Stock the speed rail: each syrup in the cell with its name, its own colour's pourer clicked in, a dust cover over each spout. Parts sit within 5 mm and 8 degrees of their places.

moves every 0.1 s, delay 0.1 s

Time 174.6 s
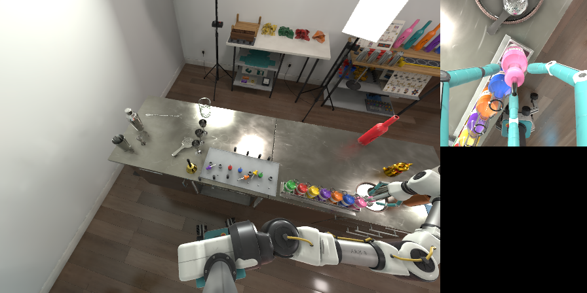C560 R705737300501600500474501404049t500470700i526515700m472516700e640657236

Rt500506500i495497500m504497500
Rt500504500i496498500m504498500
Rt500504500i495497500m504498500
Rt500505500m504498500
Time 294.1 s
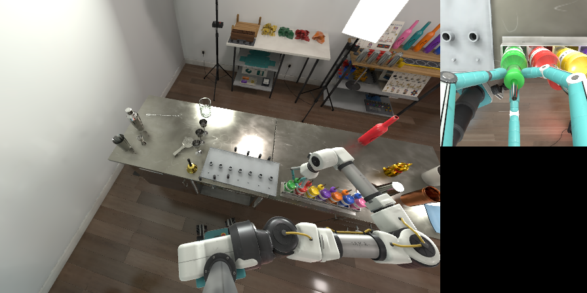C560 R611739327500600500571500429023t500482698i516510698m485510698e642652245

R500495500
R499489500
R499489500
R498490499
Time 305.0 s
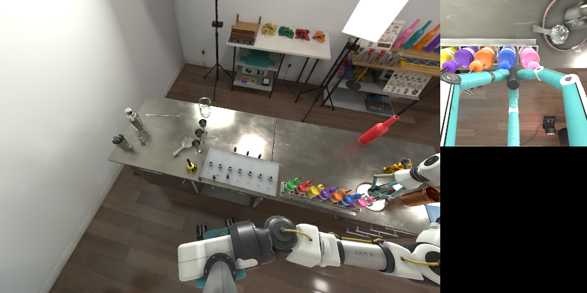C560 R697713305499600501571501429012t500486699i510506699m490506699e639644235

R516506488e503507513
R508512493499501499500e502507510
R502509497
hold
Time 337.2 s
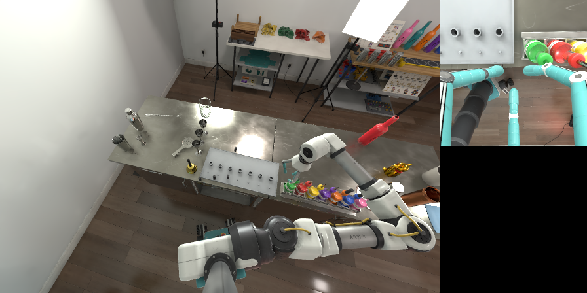C560 R591721329501600499570499429035t500476700i521512699m479512700e641650257

R431511515
R431511515
R431511514
R431511514
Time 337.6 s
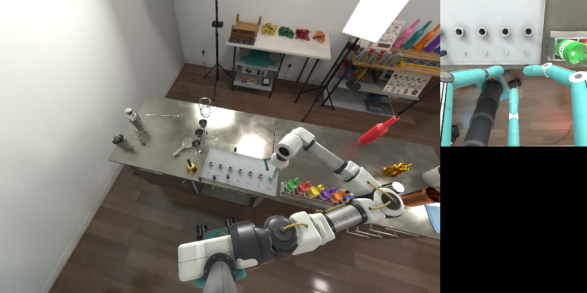C560 R568725334501600499570499429035t500476700i521512699m479512700e637657281

R431511514501500501500e467519562
R431511514e462518560
R431511515e457516558
R432512515e454517554
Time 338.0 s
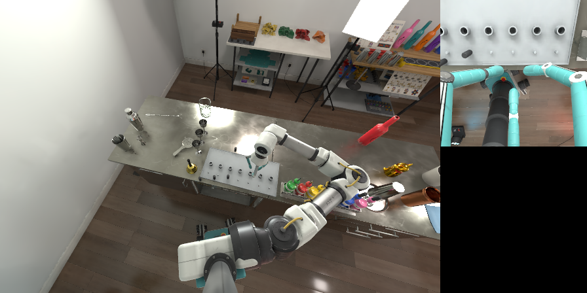C560 R546729339500600499570499429035t500476700i521512699m479512700e625665304

R435519514e453519547
R439527512e455520539
R449540509
R461551507
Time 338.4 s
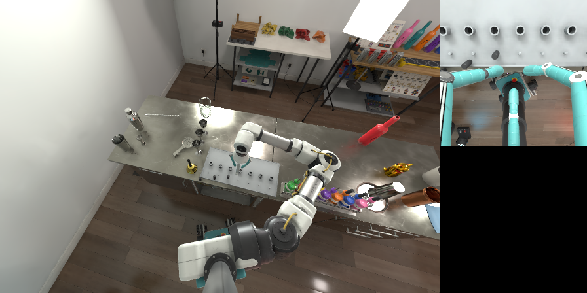C560 R524735344500600499570499429035t500476700i521512699m479512700e609671322

R476560504
R487562501
R495555499
R498543499
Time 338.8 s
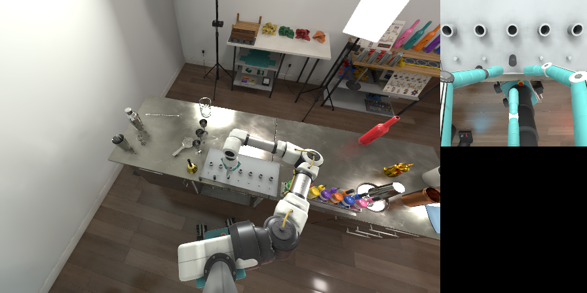C560 R515754347500600499570499429035t500476700i521512699m479512700e600680327

R500526499
R499512499
R499503499
hold
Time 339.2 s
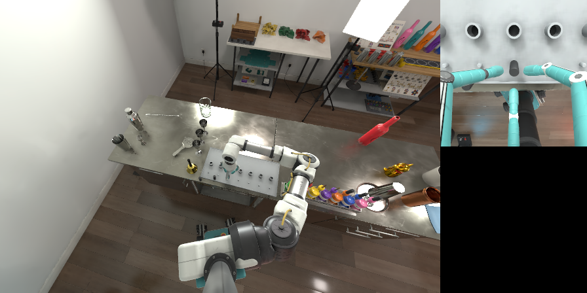C560 R514766347500600500570500429035t500476700i521512699m479512700e599685326

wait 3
R499499498
R500499497
hold
hold
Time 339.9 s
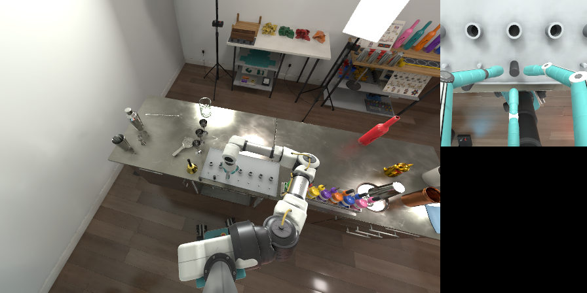C560 R514766347500600500570500429035t500476700i521512699m479512700e599685325

hold
hold
R499508499
R499517499
R499525498
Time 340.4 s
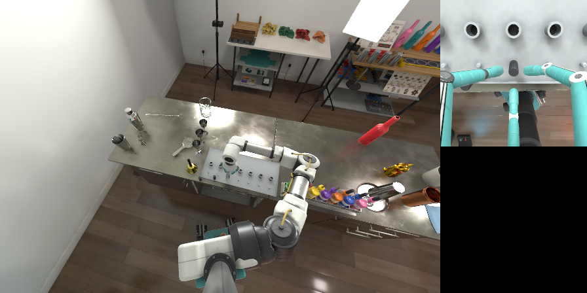C560 R514767346500600500570500429035t500476700i521512699m479512700e600685325

R499525499
R499523498
R499518499
R499511499
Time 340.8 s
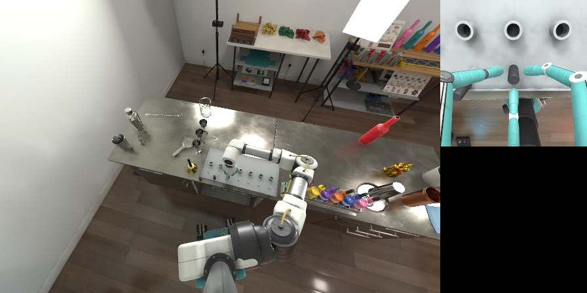C560 R514775346500600500570500429035t500476700i521512699m479512700e599689324

hold
hold
hold
hold
Rt500505500i496498500m505497500
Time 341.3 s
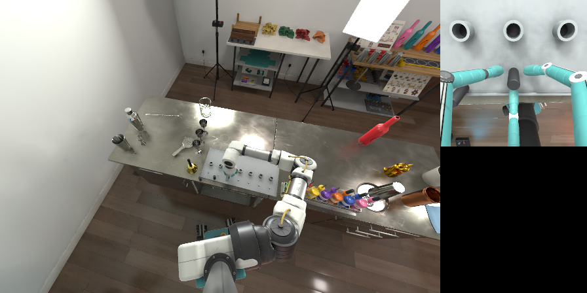C560 R514778346500600500570500429035t500476700i521512699m479512700e598690324

hold
Rt500505500
Rt500505500i496498500m505497500
Rt500505500i496498500
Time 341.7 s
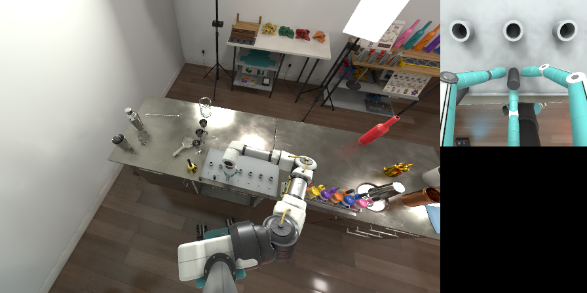C560 R514778346500600500570500429025t500481700i517510699m484509700e598690324

Rt500505500m505497500
Rt500505500i496498500m505497500
Rt500505500i497498500m505497500
Rt500500499i501500500m500500499
Rt500505498i495497498m506496497
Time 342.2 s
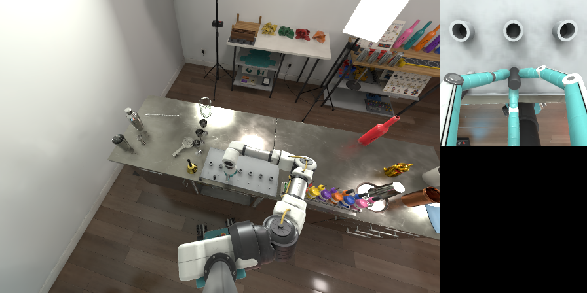C560 R514778346500600500570500429014t500487700i513508700m489507700e599690324

Rt500509497i490494496m511493495
Rt500512496i485492494m515491494
R499492498t500509497i488493496m512493496
R499481498t500507498i490494497m509495497
